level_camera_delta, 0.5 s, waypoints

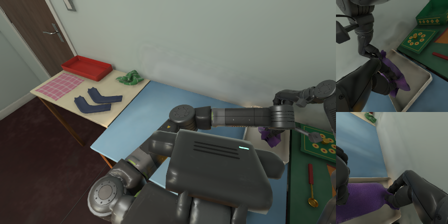R 484 588 517, -3 100 4, -42 -4 91, 4, tips 19 29 125, 21 49 125, 5 48 126, -12 47 122, -27 49 109. L 412 588 382, 2 100 2, -71 3 -71, 4, tips 11 -33 125, 23 -50 125, 4 -54 127, -13 -49 123, -27 -49 109. Base. Camera 725, -4 74 67, 100 5 0

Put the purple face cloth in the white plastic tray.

R508553503500499499496t499528490i499486494m500493496r499500500l500500500 L510554502500498499497t507473490i497512495m500510495r500502499l500500500 B500500500
